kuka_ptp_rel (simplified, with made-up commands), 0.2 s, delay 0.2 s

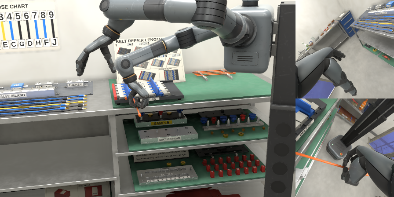R joints 75 4 -77 34 -87 92 29, 528 82 43, 25 9 -96, -95 -19 -26, 0, tips 17 36 107, 24 53 108, 6 44 70, -13 41 62. L joints 63 107 -59 105 -97 61 -135, 542 404 303, 0 0 -100, -92 -39 0, 96, tips 17 13 122, 29 -106 123, 6 -107 125, -18 -107 121. Torso joints 716. Base. Camera -87 1515 598, 35 -89 -31, -93 -35 -3

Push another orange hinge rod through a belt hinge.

R: PTP_REL {A1 -0.03, A2 0.78, A3 -0.15, A4 0.30, A5 -0.10, A6 0.09, A7 0.14}
